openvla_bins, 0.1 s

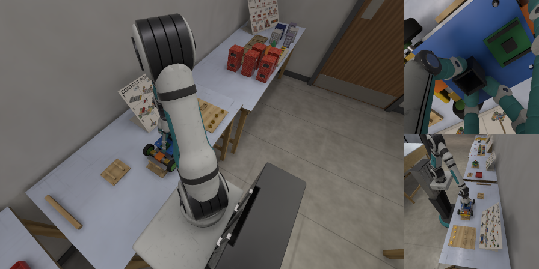R -165 6 917, -1 60 80, -83 -45 33, 24, tips 0 -22 147, 89 -29 145, 11 15 146, -11 16 146, -89 -29 145. Base. Camera 1735, 0 -59 -81

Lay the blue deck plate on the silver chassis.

127 129 130 127 129 127 15 128 128 128 128 128 128 128 128 128 128 128 128 128 128 128 128 128 128
